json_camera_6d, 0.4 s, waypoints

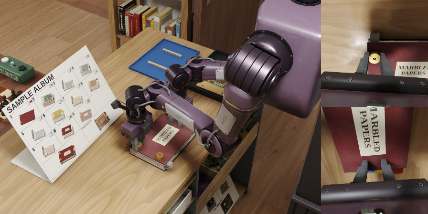R 57 53 1704, 0 76 65, -83 -37 43, 30. L -77 130 1610, 1 76 65, 62 -52 59, 23. Base. Camera 1204, 0 -76 -65
{"right": {"position": [0.057, 0.053, 1.704], "rotation": [-0.562, 0.542, -0.625, -0.827, -0.366, 0.426], "gripper": 0.030}, "left": {"position": [-0.077, 0.130, 1.610], "rotation": [-0.782, -0.401, 0.477, 0.623, -0.517, 0.587], "gripper": 0.023}, "base": [0.000, 0.000, 0.000]}

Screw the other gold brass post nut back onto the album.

{"right": {"position": [0.058, 0.055, 1.706], "rotation": [-0.562, 0.544, -0.623, -0.827, -0.364, 0.428], "gripper": 0.030}, "left": {"position": [-0.078, 0.130, 1.610], "rotation": [-0.021, -0.648, 0.761, 1.000, -0.021, 0.009], "gripper": 0.000}, "base": [0.000, 0.000, 0.000]}
